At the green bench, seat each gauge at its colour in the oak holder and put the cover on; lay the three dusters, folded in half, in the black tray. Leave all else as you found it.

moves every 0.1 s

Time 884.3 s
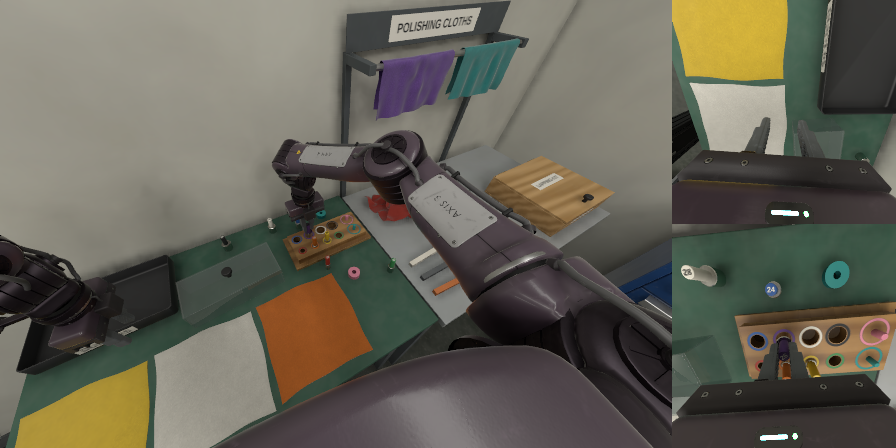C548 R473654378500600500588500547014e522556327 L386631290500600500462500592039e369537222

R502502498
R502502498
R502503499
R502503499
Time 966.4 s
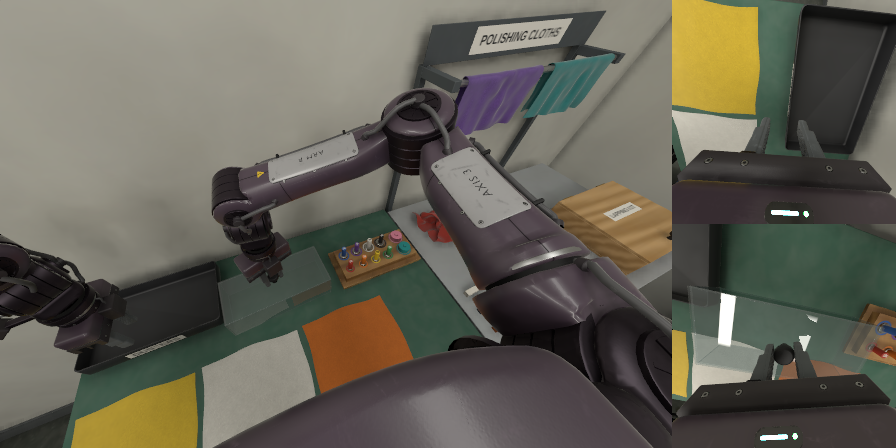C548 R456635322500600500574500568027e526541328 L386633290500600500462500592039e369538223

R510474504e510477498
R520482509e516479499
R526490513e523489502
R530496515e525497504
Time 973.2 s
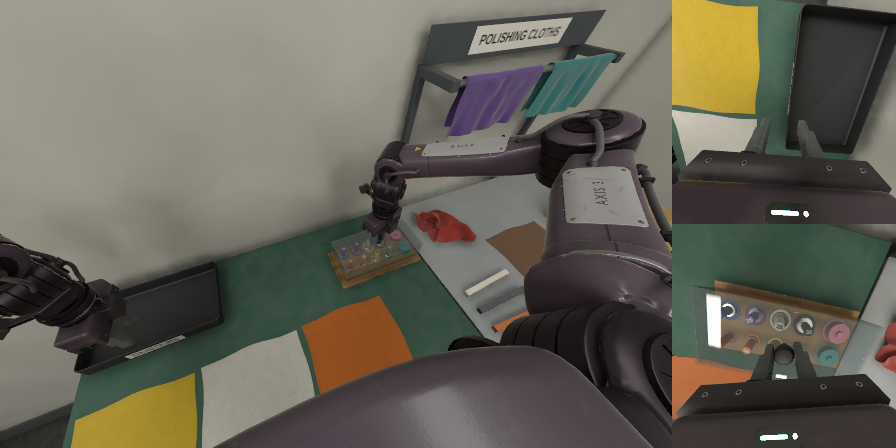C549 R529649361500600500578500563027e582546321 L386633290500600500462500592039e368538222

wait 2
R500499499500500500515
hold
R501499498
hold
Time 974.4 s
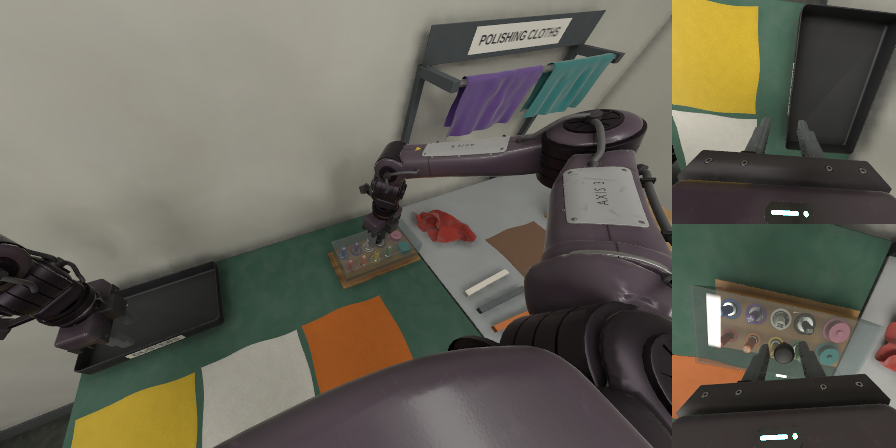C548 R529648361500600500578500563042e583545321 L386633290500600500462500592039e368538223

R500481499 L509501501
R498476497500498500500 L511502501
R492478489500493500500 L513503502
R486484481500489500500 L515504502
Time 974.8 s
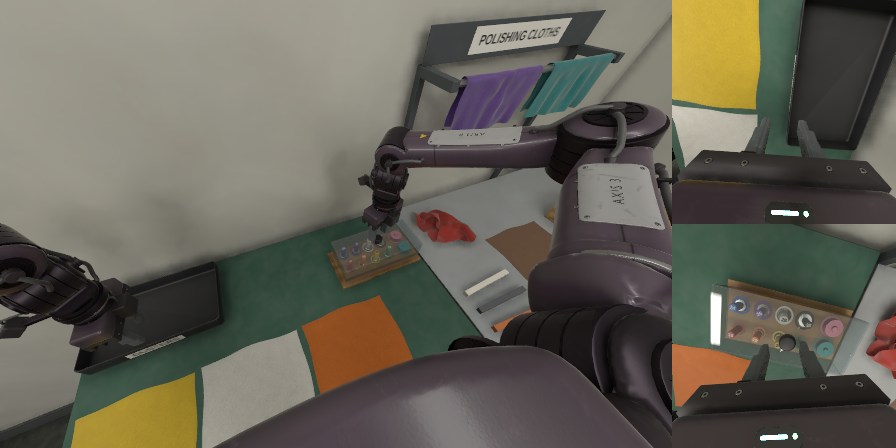C548 R527639359500600500575500567042e584542320 L391634291500600500462500592039e369538226

R482492478500486500500 L517504503
R481498478500484500500e489495505 L519504504
R483502479499484500500e487495506 L522505504
R484501480499484500500 L524506504500500500503
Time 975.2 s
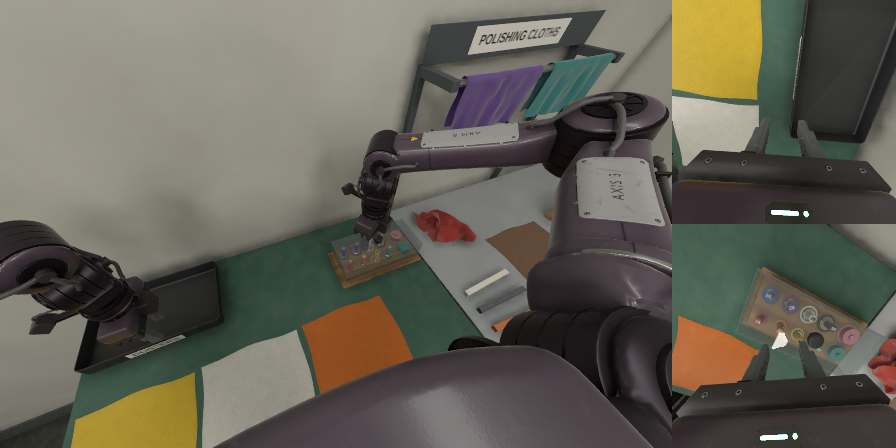C548 R519637350500600500557500582042e581540321 L399637293500600500462500592039e370538232

R485501481500484500500 L525506505
R486501482500484500500 L526507505
R486500482500484500500 L527507505e508499523
R486500483500484500500 L526506505e509499523
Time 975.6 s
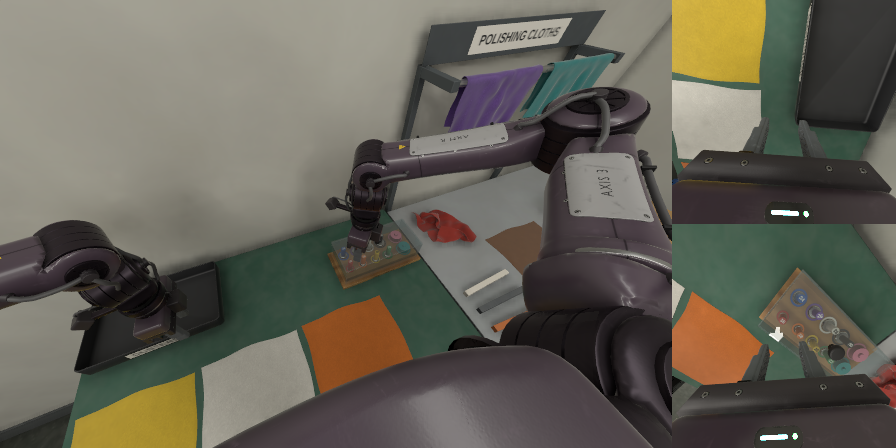C548 R512638342501600500535500594042e577539323 L410640296500600500462500592042e373538241

R486501483500484501500 L526506505e509502523
R486501483500484501500 L526506505501501500500e510504523
R486502483500484500500 L524506505e511503522
R485503483500484500500 L523506505
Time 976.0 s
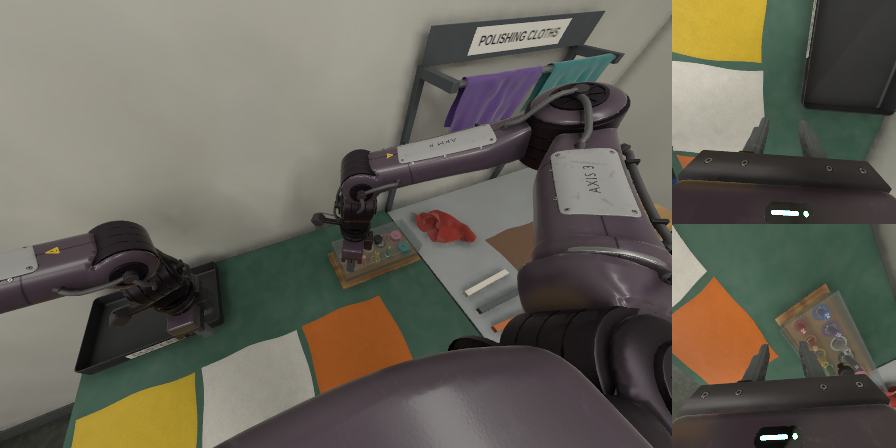C548 R506639335500600500511500599042e572539325 L421643298500600500462500593042e377539251

R484504483500484500500 L522505505
R484504484500484500500 L520505504
R483506485500485500500 L518505503
R482508485500485500500 L517504502
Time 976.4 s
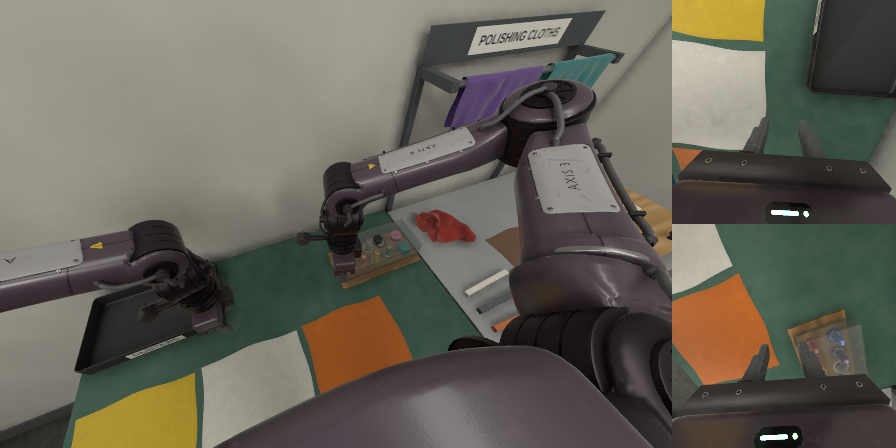C548 R498642328500600500487500599042e564539328 L431646300500600500462500593042e381541258

R483508487500487500500 L514503502
R484508488500489500500e478501504 L512503502
R485509489500490500500e478500503 L511502502
R487508491500492500500e482504503 L509501501
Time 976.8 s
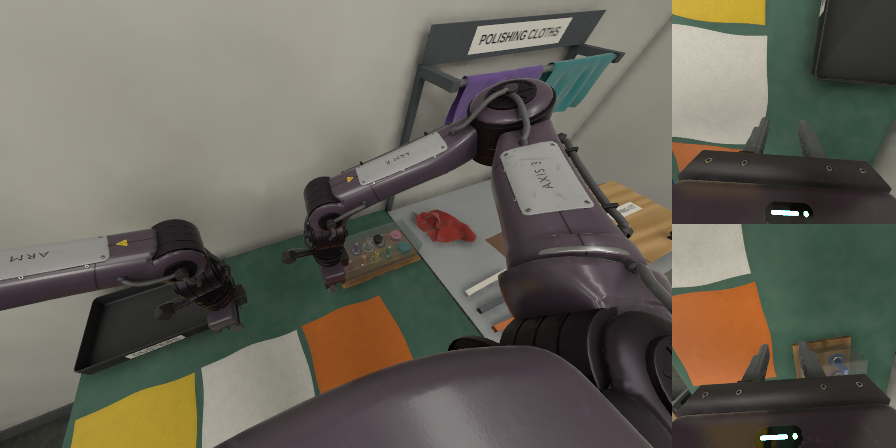C548 R491645324500600500468500595042e555539330 L436647302500600500462500593042e385542262

R490506493500494500500e486504502 L507501500
R492505495500496501500 L506501500
R496502496
R499500498
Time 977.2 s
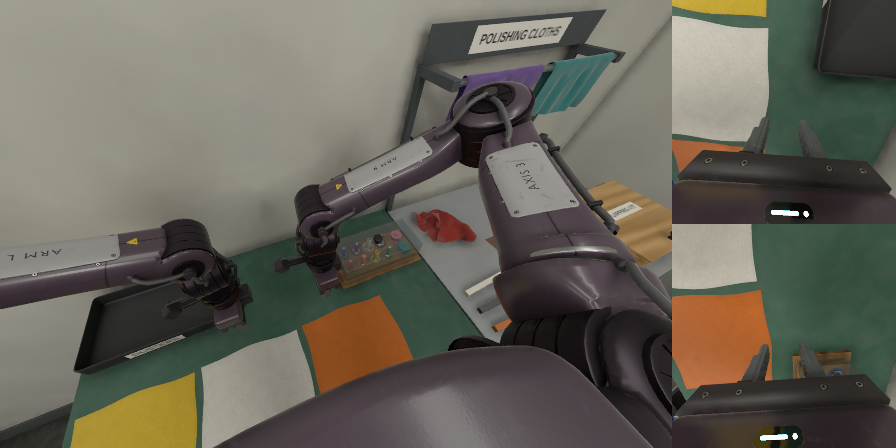C548 R487647321500600500463500593042e551541330 L439647302500600500462500593042e386542264

hold
hold
hold
B494495499
B484487498
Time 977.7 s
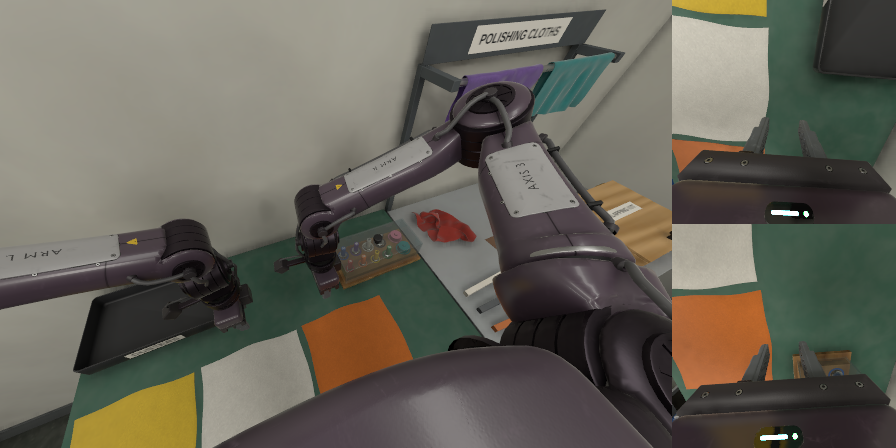C549 R488648321500600500463500593042e552541330 L439648302500600500462500593042e387542263

B474479498
B465472497
B458466496
B454463495
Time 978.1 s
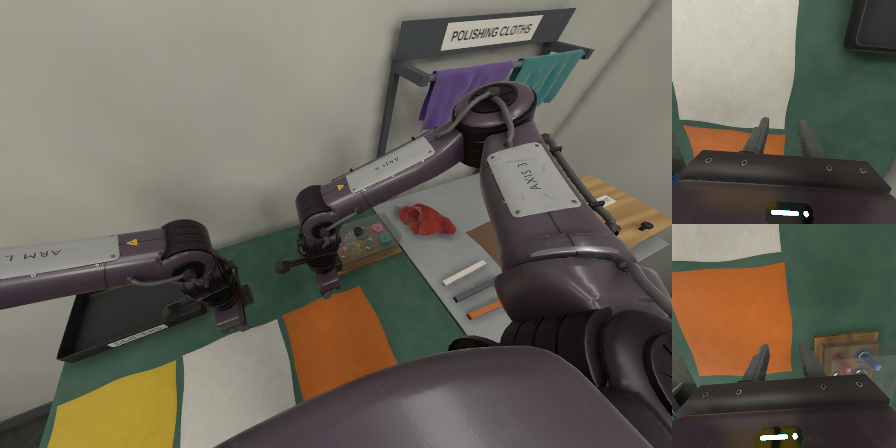C549 R488648321500600500463500593042e556541328 L440647301500600500462500593042e390542262

B454463495
B456464495
B460467496
B467473497
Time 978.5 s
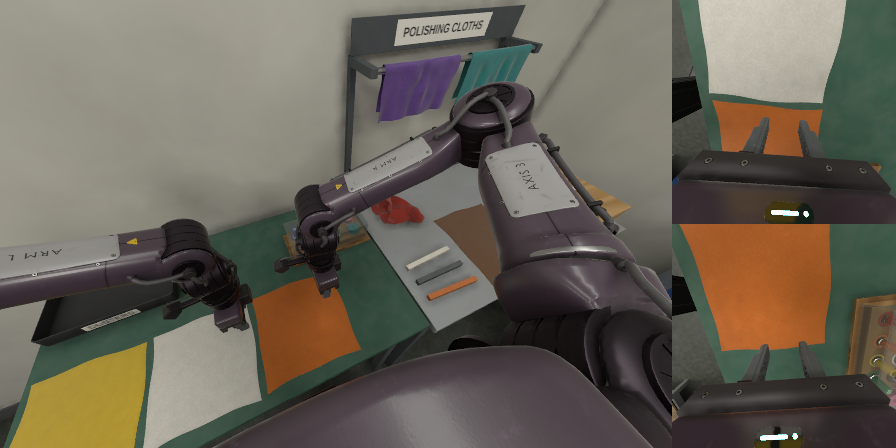C548 R487648322500600500463500593042e550541331 L438647302500600500462499593042e385542264

L499500500 B475481498
B486489499
hold
hold
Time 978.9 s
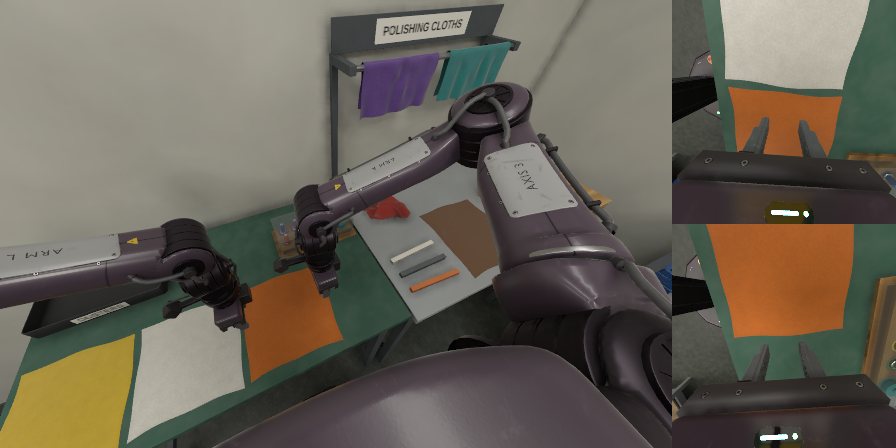C548 R486648322499600500463500593042e548541332 L437647303499600500462499593042e384543265

hold
hold
hold
hold
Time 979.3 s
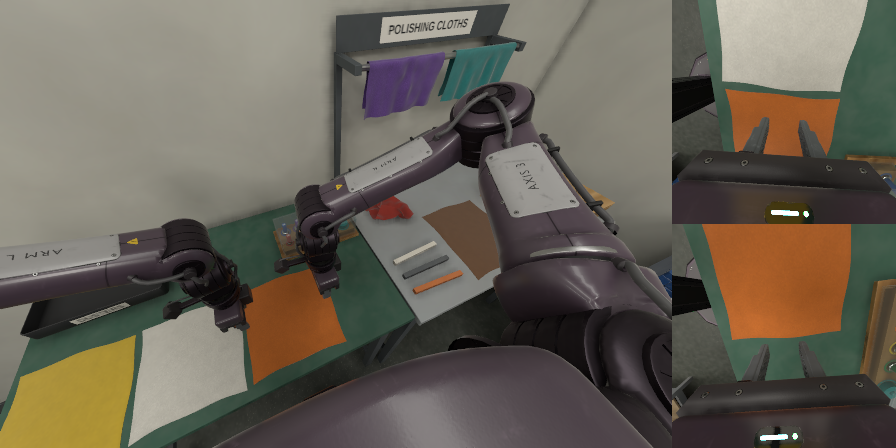C549 R487648321500600500463500593042e551541330 L439648302500600500462500593042e386542264

hold
hold
hold
hold
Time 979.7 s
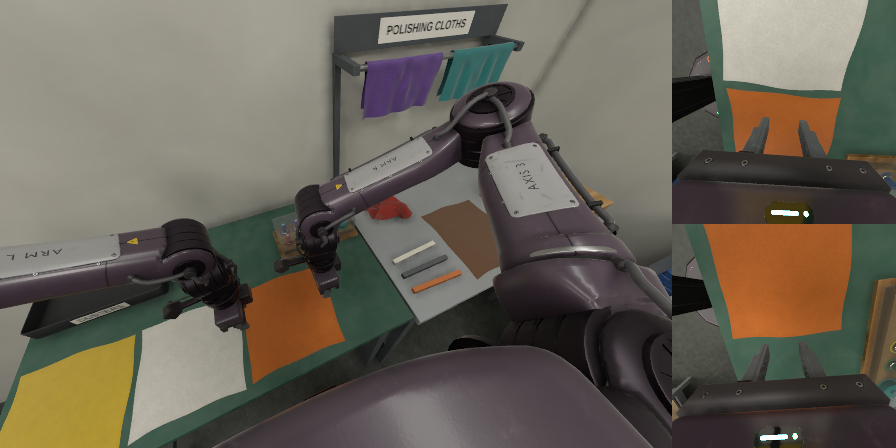C548 R487648322500600500463500593042e551541330 L439648302500600500462500593042e386542264

R501504499 L500504499
R501509499 L500509499
R500515499 L500515499
R499519500 L500519500
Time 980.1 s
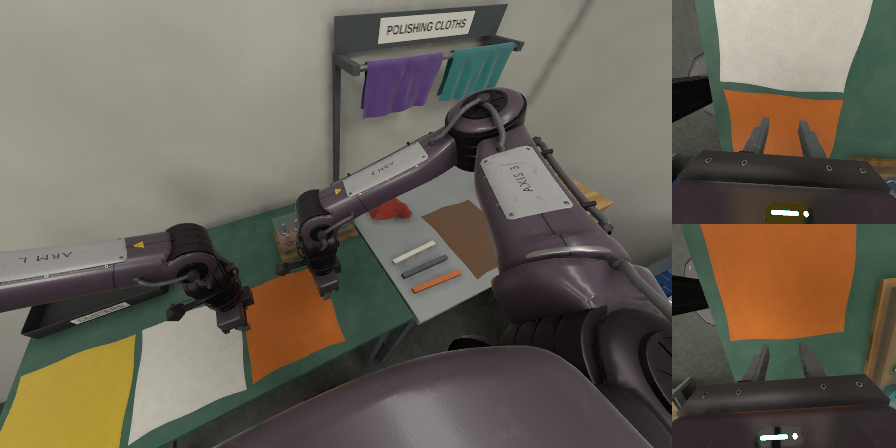C548 R487652322500600500463500593042e549543331 L438652302500600500462500593042e386545265

R499521500 L500522499
R499522501 L499522499
R500523500 L499522499
R500522499 L500522500
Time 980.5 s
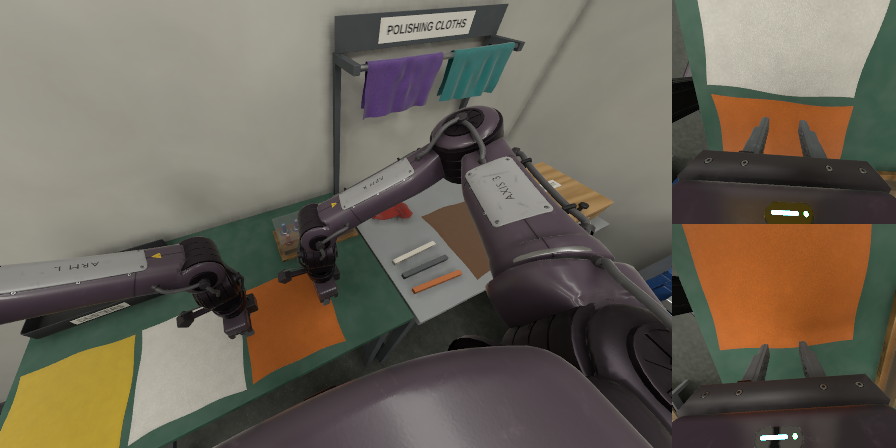C548 R487662322500600500463500593042e547550331 L438662302500600500462500593042e388551267

R500518499e491510500 L500519499e505509507
R500515499e494503501 L500515499e505507505
R500511499e498509500 L500511499
R501507499e501512500 L501508498e501506501
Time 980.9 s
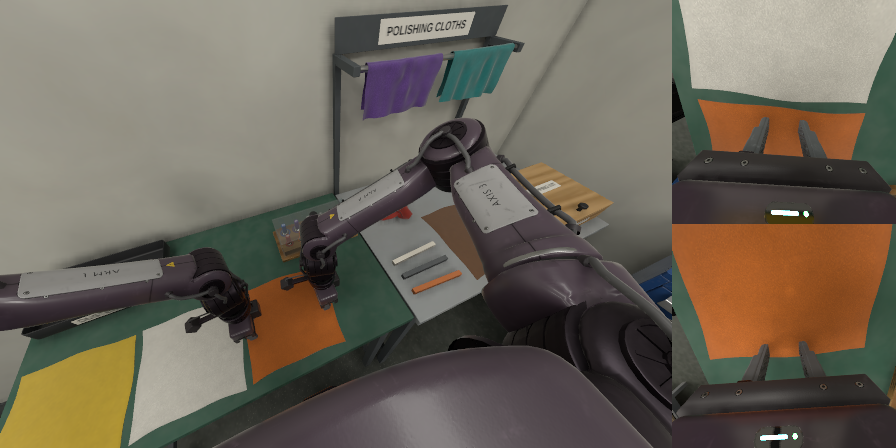C548 R486669322500600500462500593042e544554332 L438670302500600500462500593042e389555268

R501503499e501507500 L501503499
Re499501500
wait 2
R500500499 L500500499
hold
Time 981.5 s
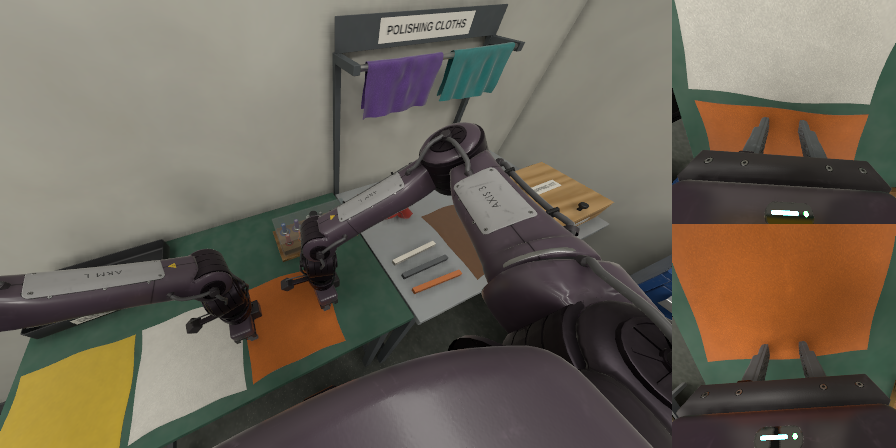C548 R486670322500600500463500593042e545555332 L438670302500600500462500593042e389556269

hold
R501500500 L500500499
R501501499
R500501499 L501500499
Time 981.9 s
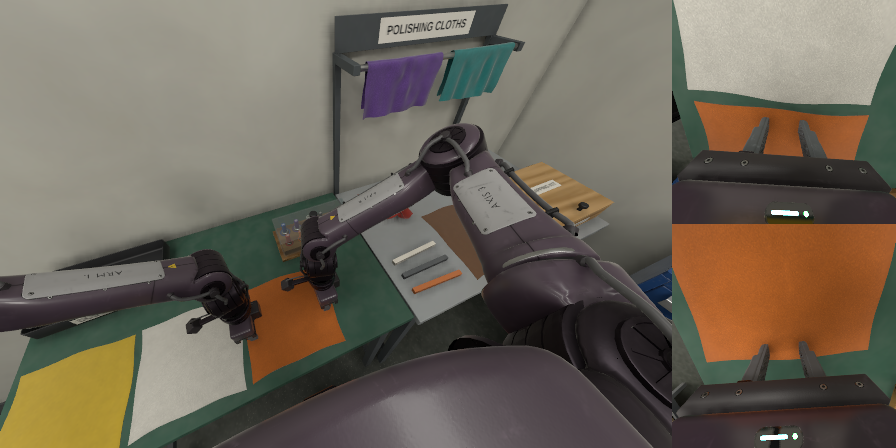C548 R487671322500600500463500593042e545556332 L438671302500600500462500593042e389556268

R500501499 L501500499
R501501499
R501501499 L500500499
R500501499 L500501499
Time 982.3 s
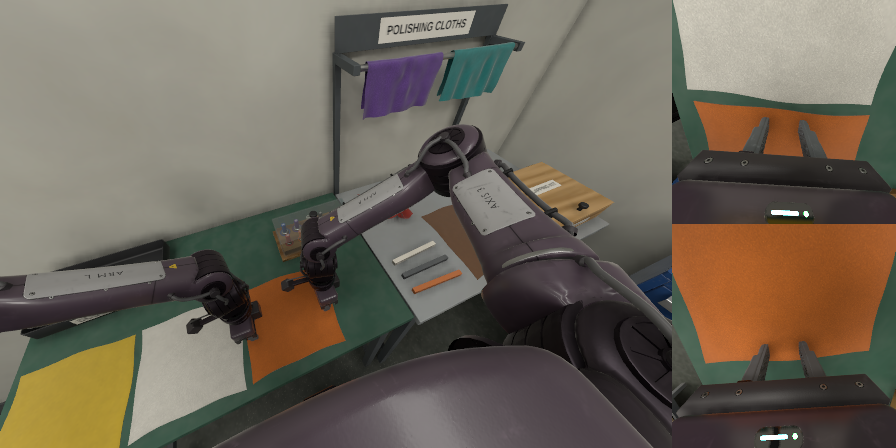C548 R486671322500600500463500593042e545556332 L438671302500600500462500593042e389556269

R500500499500499500460 L500501499500500500460
R500500499500499500460 L500500499500500500460
R501499499501500500460 L501499499500500500460
R501499499
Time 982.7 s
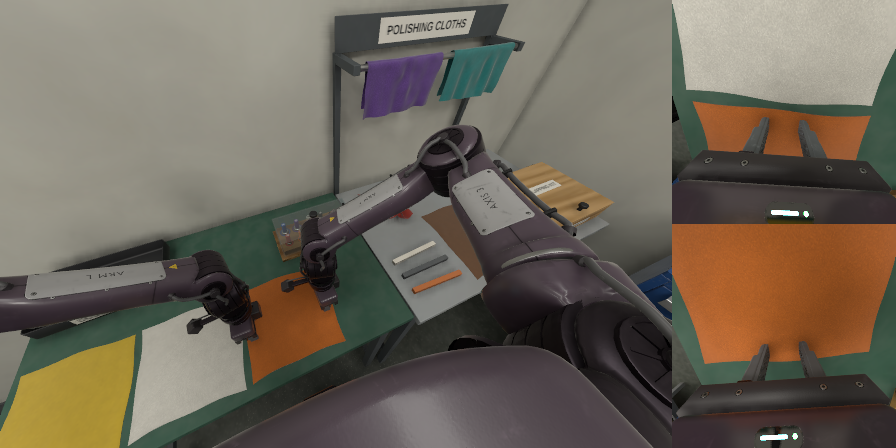C548 R487672322500600500462500593041e544556332 L438671302500600500462500593035e390556269

hold
R500500499500500500466 L500499499500500500472
hold
hold
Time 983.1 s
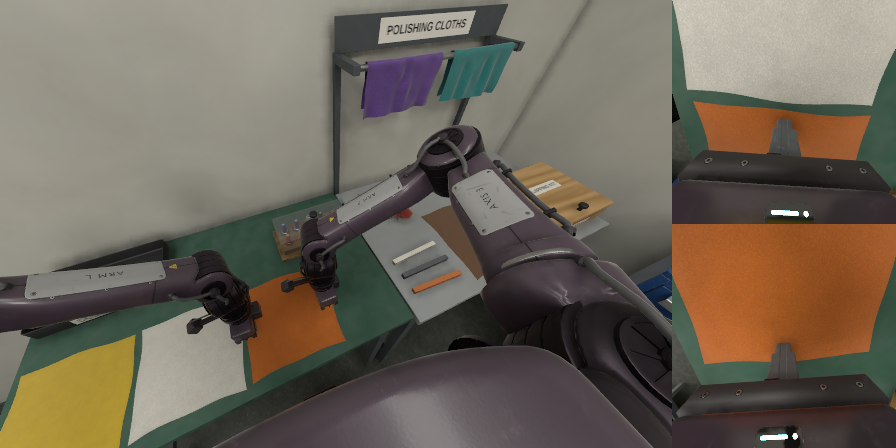C548 R486672322500600500462500593000e544556332 L438671302500600500462500593000e389556269

L500500500
R501500499
L501500499
hold
hold
